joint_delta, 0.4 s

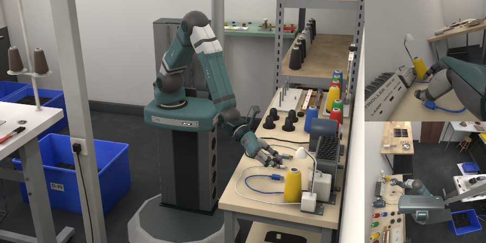R joints -53 31 119 -36 70, 413 521 859, -6 86 -51, 100 7 0, 24, tips 15 19 125, 15 73 126, 6 44 74. Torso joints 490. Base. Camera 1762 750 1612, -84 -35 -41, -37 93 -4

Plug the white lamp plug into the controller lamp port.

R450490610388512494t500506499i500493499m500500500 B500500500
